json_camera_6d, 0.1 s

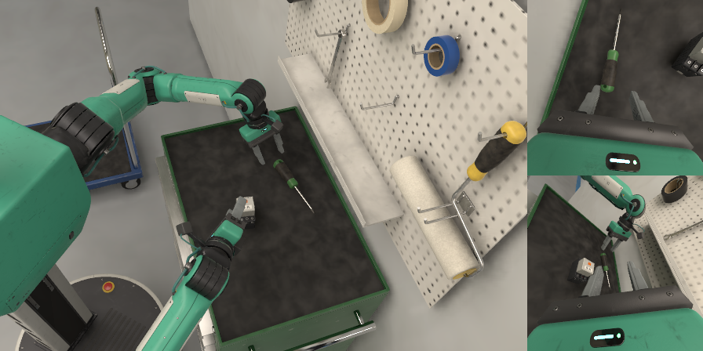R -65 79 1116, 24 -62 75, 49 -59 -65, 46. L 21 -62 1373, 28 70 65, -84 51 -18, 56. Camera 1168, 5 -57 -82
{"right": {"position": [-0.065, 0.079, 1.116], "rotation": [-0.838, -0.522, -0.159, 0.488, -0.587, -0.646], "gripper": 0.046}, "left": {"position": [0.021, -0.062, 1.373], "rotation": [0.464, 0.496, -0.734, -0.839, 0.513, -0.184], "gripper": 0.056}}

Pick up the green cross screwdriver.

{"right": {"position": [-0.065, 0.079, 1.119], "rotation": [-0.841, -0.519, -0.152, 0.482, -0.592, -0.646], "gripper": 0.046}, "left": {"position": [0.025, -0.062, 1.373], "rotation": [0.464, 0.493, -0.736, -0.837, 0.516, -0.182], "gripper": 0.056}}
